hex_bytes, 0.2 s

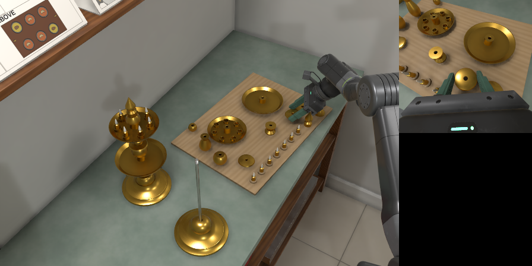R 293 1070 1135, -63 77 11, 17 0 98, 53. Base. Camera 1912, -3 72 70, 100 4 0

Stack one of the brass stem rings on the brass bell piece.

8FA7A37168247FE7D89C2800800800
